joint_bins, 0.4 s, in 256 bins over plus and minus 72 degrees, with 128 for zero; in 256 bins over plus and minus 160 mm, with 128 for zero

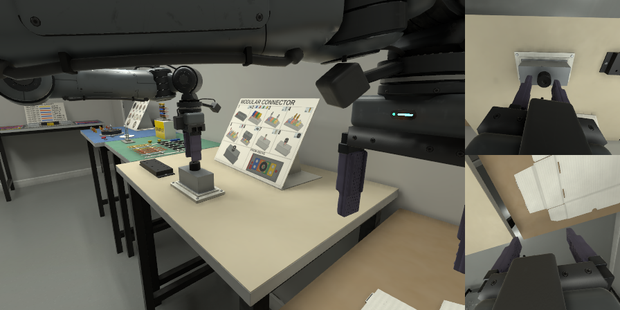R joints -21 -9 24 123 6 -100 -23, 269 -369 155, 0 0 -100, -14 -99 0, 94. L joints -14 -5 -1 109 -45 -97 -145, 332 163 114, 1 -1 -100, 17 99 -1, 42. Torso joints 671. Base. Camera 17 -430 280, 59 76 -25, 79 -62 -2

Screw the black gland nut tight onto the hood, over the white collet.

128 128 128 128 128 128 128 255 117 126 122 142 126 123 133 114 128 128 128 128
